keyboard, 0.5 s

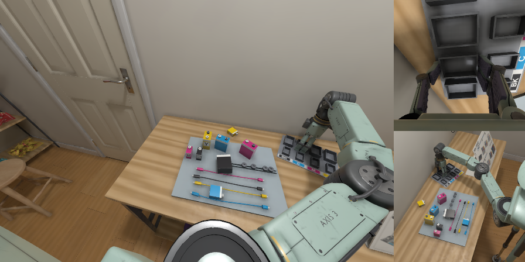R 531 500 439, 0 100 0, -64 0 -77, 69. Base. Head 19 43. Camera 524, 0 68 73, 100 0 0

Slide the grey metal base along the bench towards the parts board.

> a2 e5 x11
